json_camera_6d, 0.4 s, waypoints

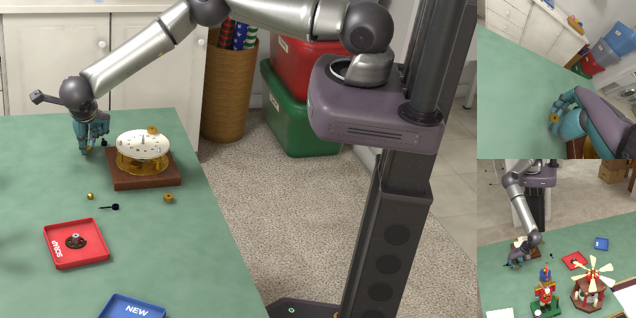R -378 -32 1747, -10 84 54, 10 -53 84, 15, tips 15 31 124, 23 61 125, 7 62 126, -10 40 65, -21 39 59. Base. Camera 977, 11 -84 -54
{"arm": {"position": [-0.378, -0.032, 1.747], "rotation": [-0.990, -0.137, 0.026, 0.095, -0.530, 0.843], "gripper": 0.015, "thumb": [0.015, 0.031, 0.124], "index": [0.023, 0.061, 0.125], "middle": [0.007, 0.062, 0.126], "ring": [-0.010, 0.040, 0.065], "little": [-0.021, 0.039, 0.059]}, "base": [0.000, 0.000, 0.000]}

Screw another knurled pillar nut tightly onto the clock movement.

{"arm": {"position": [-0.358, -0.067, 1.713], "rotation": [-0.876, 0.179, -0.448, -0.471, -0.518, 0.714], "gripper": 0.000, "thumb": [0.017, 0.045, 0.120], "index": [0.022, 0.055, 0.123], "middle": [0.006, 0.053, 0.122], "ring": [-0.009, 0.040, 0.061], "little": [-0.020, 0.040, 0.054]}, "base": [-0.001, 0.000, 0.000]}
